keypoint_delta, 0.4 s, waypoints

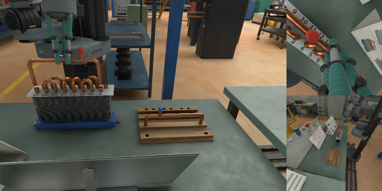R -254 212 593, 4 93 -37, 9 -37 -93, 20. Base. Camera 483, 2 49 87, 100 -3 0

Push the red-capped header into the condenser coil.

R500507502500496492499502507 B500500500
